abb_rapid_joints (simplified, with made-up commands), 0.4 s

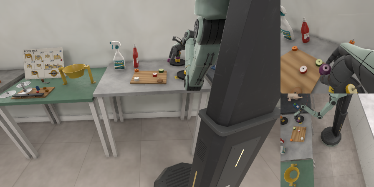R joints 25 26 111 24 -99 13, 660 -137 177, 13 39 -91, 95 -32 0, 25, tips 20 26 148, 20 85 150, 8 54 76, -13 52 67. Torso joints 666. Base. Camera -408 429 620, 81 -21 -54, -30 -95 -7
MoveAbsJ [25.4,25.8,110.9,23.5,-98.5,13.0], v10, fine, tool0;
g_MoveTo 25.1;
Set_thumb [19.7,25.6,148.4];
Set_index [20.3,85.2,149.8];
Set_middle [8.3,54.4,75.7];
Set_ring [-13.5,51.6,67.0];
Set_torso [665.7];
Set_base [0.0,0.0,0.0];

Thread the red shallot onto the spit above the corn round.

MoveAbsJ [35.3,32.3,106.7,30.3,-103.7,7.7], v300, fine, tool0;
g_MoveTo 10.1;
Set_thumb [20.7,45.5,144.4];
Set_index [22.8,66.5,145.9];
Set_middle [8.3,54.3,74.8];
Set_ring [-13.5,52.6,67.0];
